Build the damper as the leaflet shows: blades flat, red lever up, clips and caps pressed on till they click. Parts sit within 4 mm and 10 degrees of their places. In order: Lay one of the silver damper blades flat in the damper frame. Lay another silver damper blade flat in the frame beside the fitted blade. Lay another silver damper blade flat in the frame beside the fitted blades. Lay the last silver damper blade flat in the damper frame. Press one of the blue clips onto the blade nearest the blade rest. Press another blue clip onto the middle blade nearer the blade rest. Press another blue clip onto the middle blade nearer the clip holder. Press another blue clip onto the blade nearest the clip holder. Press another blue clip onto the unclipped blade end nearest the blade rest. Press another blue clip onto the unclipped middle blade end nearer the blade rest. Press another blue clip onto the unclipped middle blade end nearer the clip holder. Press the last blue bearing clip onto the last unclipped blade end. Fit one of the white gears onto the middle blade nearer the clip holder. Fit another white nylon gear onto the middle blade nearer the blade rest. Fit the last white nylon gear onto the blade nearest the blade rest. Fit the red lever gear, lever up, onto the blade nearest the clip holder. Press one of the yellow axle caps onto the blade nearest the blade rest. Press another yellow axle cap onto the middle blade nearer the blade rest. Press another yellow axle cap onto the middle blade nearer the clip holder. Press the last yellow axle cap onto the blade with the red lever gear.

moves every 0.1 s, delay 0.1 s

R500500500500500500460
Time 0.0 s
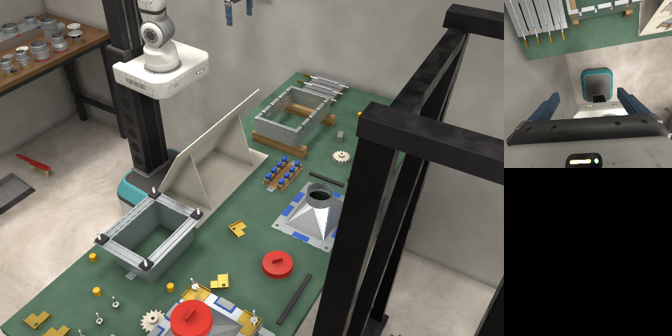C539 R491675682500600500441500420110e406598714

R504503501500500500460
R511507503500500500460
R522513506500500500460
R533519508500500500460
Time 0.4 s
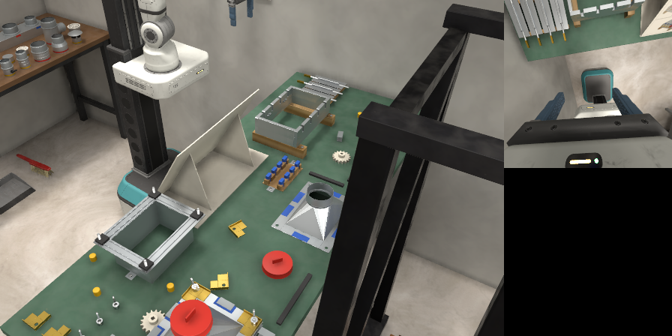C539 R495678683499600500441500420082e410598712

R541523510500500500460
R545526511500500500460
R546527512500500499466
R546527512
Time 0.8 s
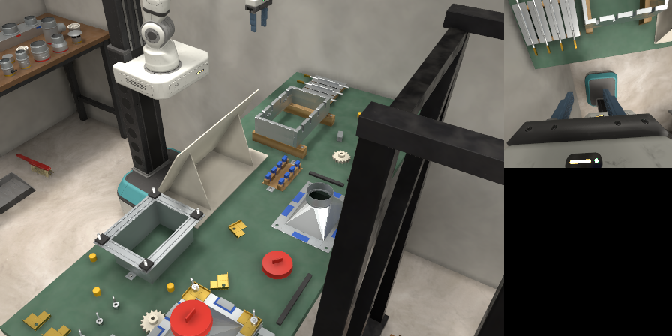C539 R514689688499600500440499420046e429601709

R546526512
R547527511
R546528511501499499500
R545529511
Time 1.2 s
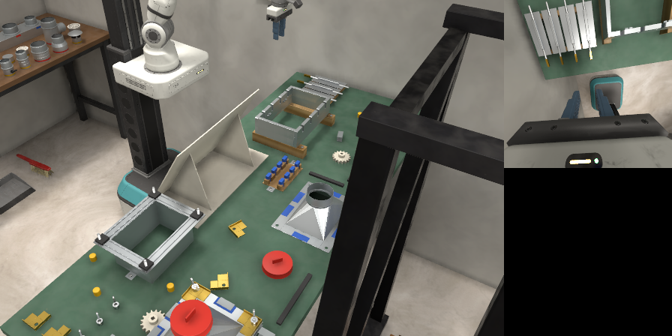C539 R534701694499600500441500419030e449608707

R544529511500499499500
R544531511
R543532511500499499500
R542533510500498499500
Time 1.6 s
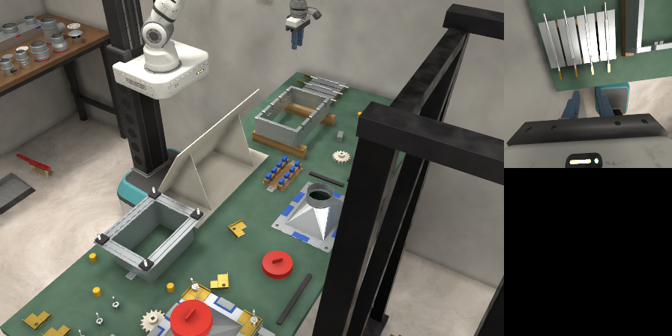C539 R552715699499600500442500419030e467620708

R542533510500498499500
R542534509500498499500
R541535509500498500500
R539536509500498500500
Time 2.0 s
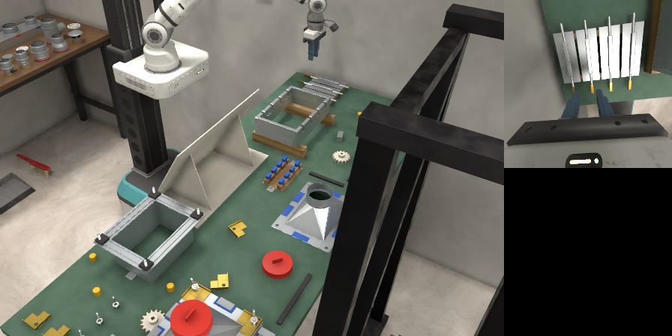C539 R570729703499600500444500417030e484637709

R536535508500498499500
R532533507
R524527505500499499500
R514521503
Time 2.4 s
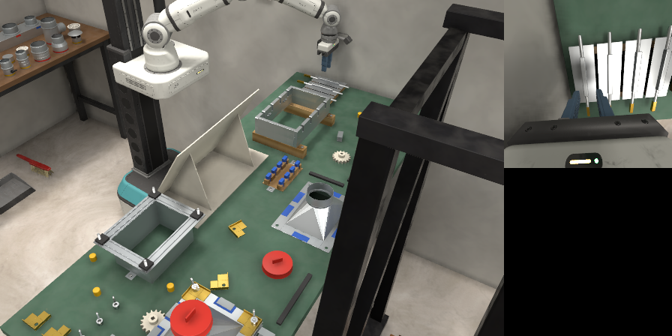C539 R583742707499600500446500416030e494652710

R506514501
R501509500
R500505500
hold
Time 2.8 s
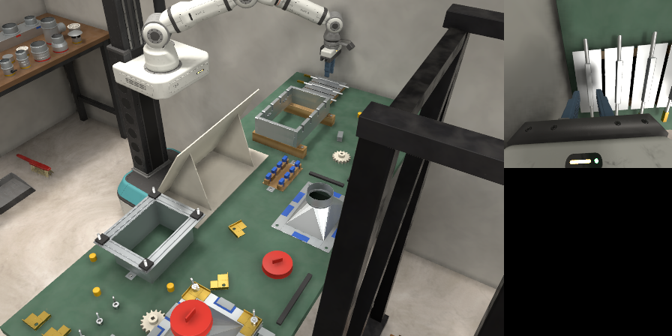C539 R585748707500600500446500416030e497659710

hold
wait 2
R501506497
R502513494
R502517495
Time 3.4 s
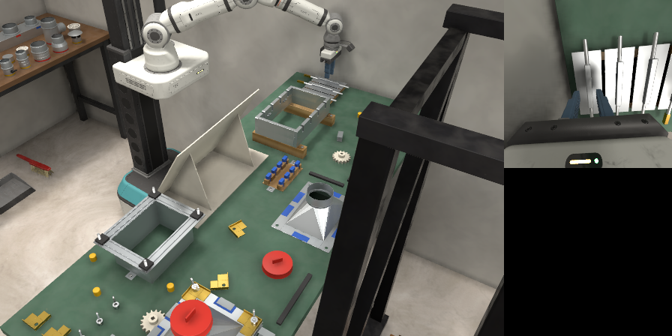C539 R586751706500600500446500416030e498661710

R500516498
R500509500
R500503500
hold
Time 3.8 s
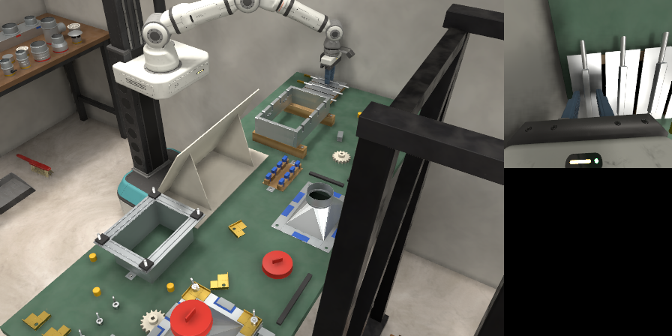C539 R586755705500600500446500416030e499664709

R499499501500500500470
hold
R500500500
hold
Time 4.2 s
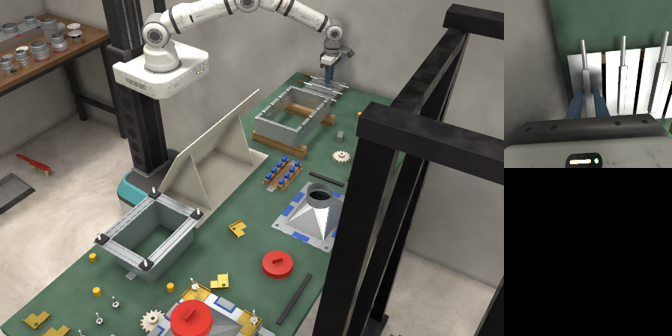C539 R586755705500600500446500416012e499664709

hold
hold
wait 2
R500491500
R499482499
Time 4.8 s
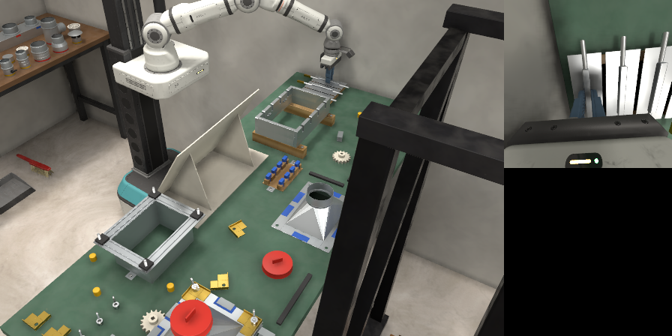C539 R586755705500600500446500416011e499664709

R496473492
R491469483
R485468470
R480470461
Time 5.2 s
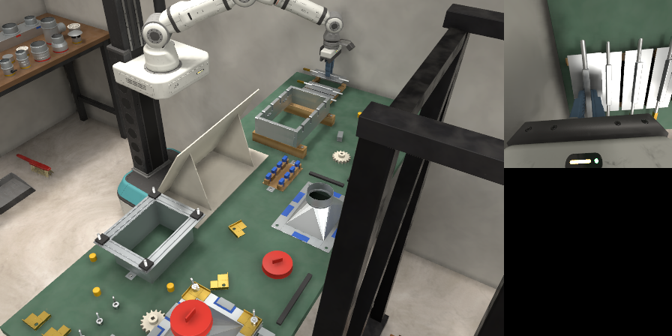C539 R582742698500600500446500416011e494654706

R477473456
R476475454
R475477453
R475478453500500501500
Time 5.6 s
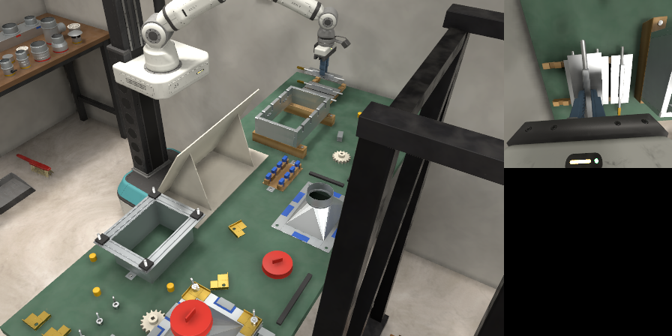C539 R573732678500600500446501416011e486643696

R475480452
R475482452
R474486452
R474489452499500500500
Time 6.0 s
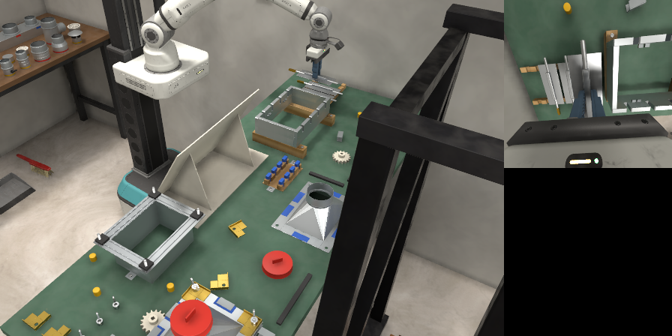C539 R564725660500600501446501416011e481638689

R475496455
R478503461
R486511475
R494516488
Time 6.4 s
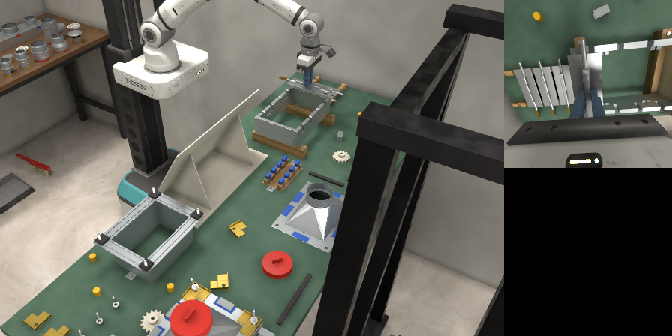C539 R554725641500600500446500416011e475636680

R499514497
R500508500
R500503500
hold
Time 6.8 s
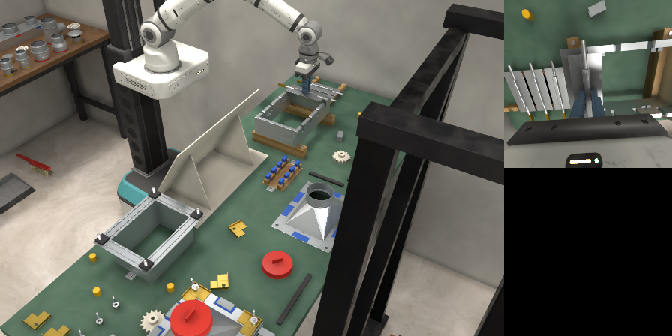C539 R554730640500600500446500416011e476637679

hold
hold
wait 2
R499502501
R498506502501500501500
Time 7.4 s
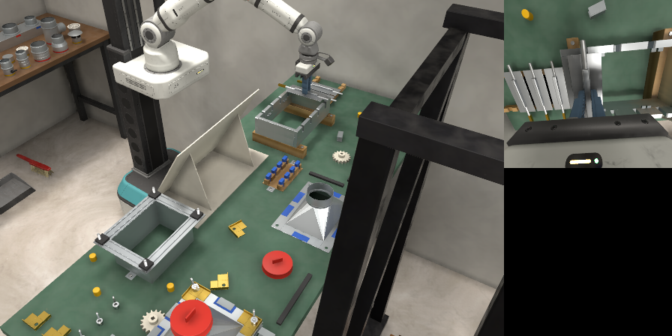C539 R554730640500600500446500416011e476637679

R499508502
R500509500
R499511500
R499513500
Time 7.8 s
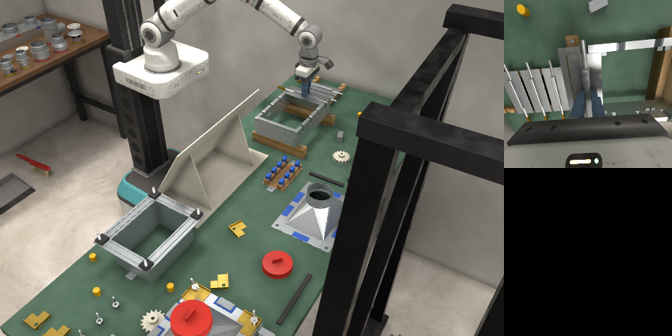C539 R553734640499600501446500416011e477639678

R500513500
R500512500
R500507501
hold
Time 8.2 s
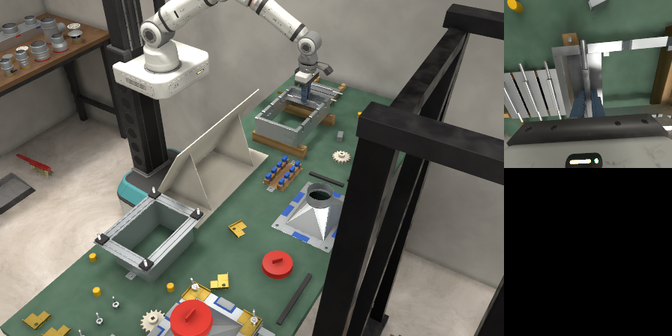C539 R553739640499600501446500416011e478641677

R500501500
hold
R499501500500500500517
hold
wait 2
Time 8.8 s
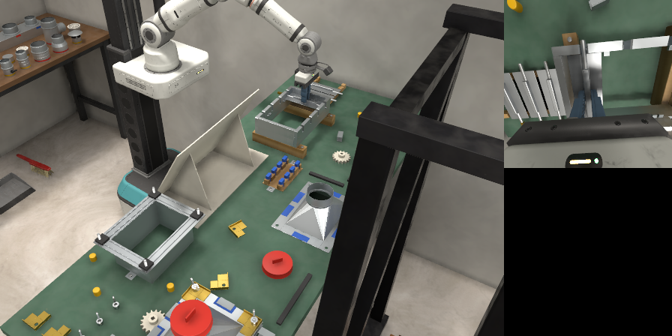C539 R553739641499600501446500416013e478641677

R500500500
hold
R500499500
R500492500
R501483501
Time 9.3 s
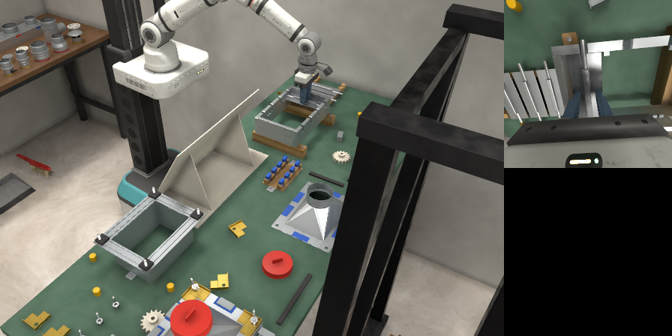C539 R553739641499600501446500416028e478640678

R504477506
R508477514
R516483528
R522491540
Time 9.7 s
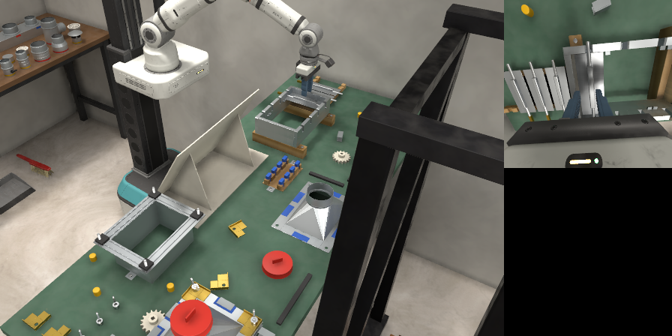C539 R556730645499600501446500416028e478638682

R525498546499501500500
R525504548
R524508548
R523512548
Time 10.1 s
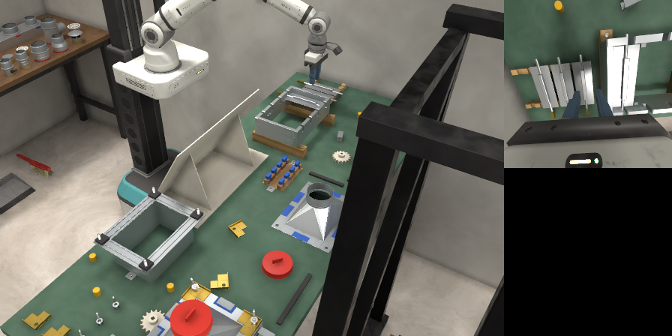C539 R565730662499600500446499416028e482639689

R521516547501499499500
R520519546
R517522540500499499500
R514524532
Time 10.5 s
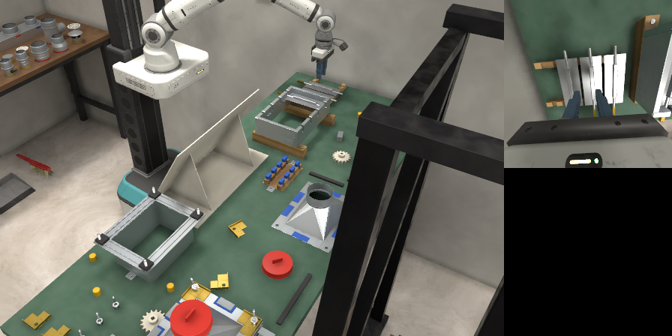C539 R574737685499600500446500416028e490647700

R508522519
R503518508
R501513502
R500508501
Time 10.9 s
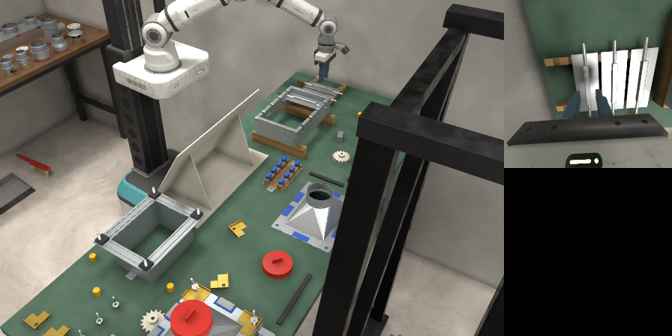C539 R577746692500600500447499415028e492651703

hold
hold
R500500499
hold
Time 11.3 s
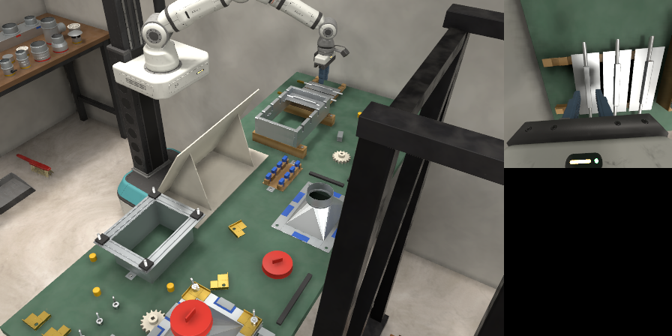C539 R577748692500600500447500415028e493652703

hold
hold
R500507500
R500515500
R500519500
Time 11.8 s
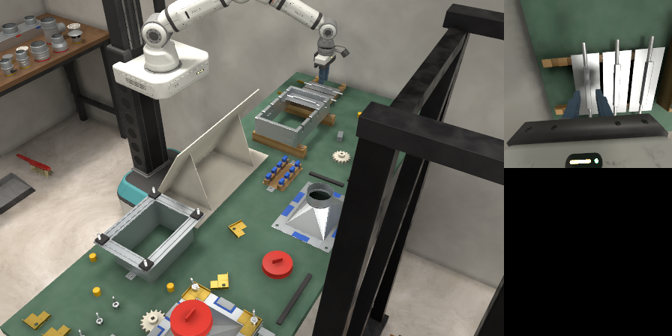C539 R577750692500600500447500415028e494653703

R500516500
R499509500
R500503500
hold
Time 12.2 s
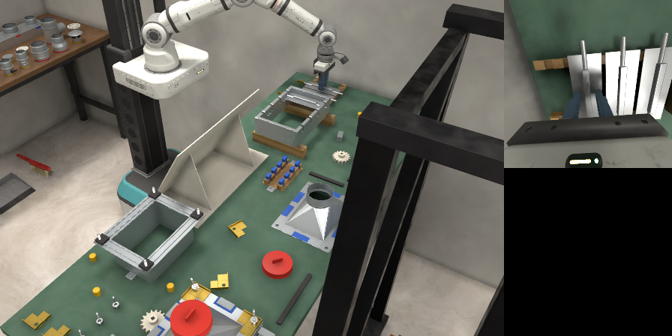C539 R577756692500600500447500415028e495655702

R500500500500501500472
hold
hold
hold
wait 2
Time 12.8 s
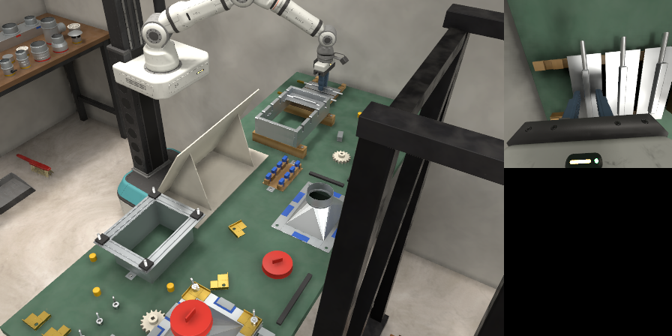C539 R577756692500600500446500416028e495656702

hold
hold
hold
hold
